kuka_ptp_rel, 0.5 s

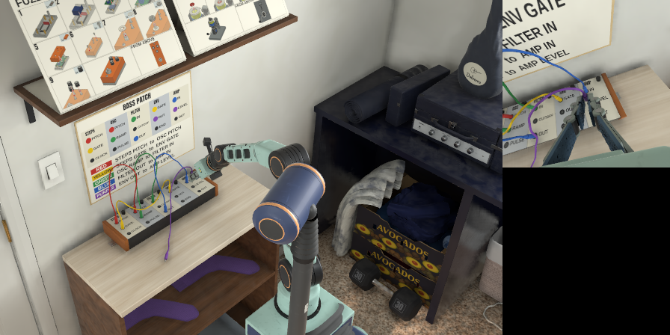R joints 21 12 12 112 10 16 -15, 623 -86 111, 66 -3 -75, -7 -100 -2, 9. Torso joints 223. Base. Camera -744 1004 1532, 55 -56 -62, -70 -71 1

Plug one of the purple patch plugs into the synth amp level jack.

PTP_REL {A1 -0.18, A2 0.55, A3 -0.10, A4 0.50, A5 -0.22, A6 -1.17, A7 0.02}
GRIP(0.4)
